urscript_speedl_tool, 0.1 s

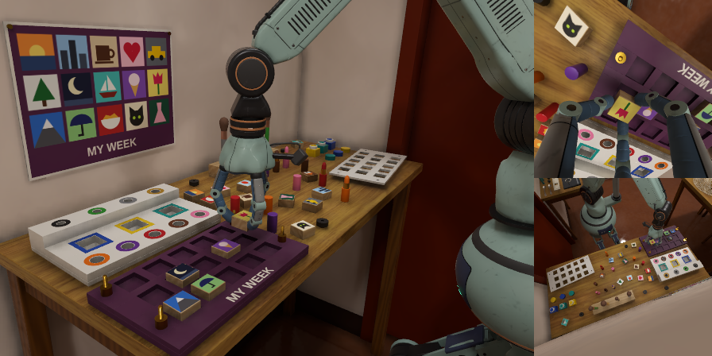R -27 301 660, 0 100 1, -56 1 -83, 36, tips 0 -23 146, 24 13 147, -23 13 147. Base. Camera 370, 1 33 94, 100 -4 0

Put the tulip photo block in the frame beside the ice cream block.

speedl(in_tool([-0.001, -0.002, 0.024, 0.00, 0.00, 0.00]), a=5)
rq_move(217)
set_thumb([0.000, 0.000, 0.000])
set_index([0.000, 0.000, 0.000])
set_middle([0.000, 0.000, 0.000])
set_base([0.000, 0.000, 0.00])
